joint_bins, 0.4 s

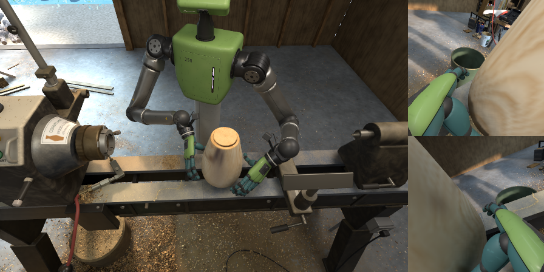R joints 33 18 -67 123 7 -64 106, 400 153 55, 0 81 -58, 100 -3 -6, 96, tips 15 -37 106, 21 130 107, 4 131 108, -13 131 104, -30 123 86. L joints -11 37 24 123 80 -78 28, 398 278 59, -10 -74 -66, -99 2 12, 96, tips 15 36 106, 21 -130 107, 4 -131 108, -13 -131 104, -30 -123 86. Camera 870 317 812, -61 -24 -76, -37 93 1

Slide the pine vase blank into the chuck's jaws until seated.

130 120 126 121 125 126 129 255 128 128 128 128 128 128 128 128 128 128 128 128 128 128 128 130 125 122 132 123 131 134 255 128 128 128 128 128 128 128 128 128 128 128 128 128 128 128
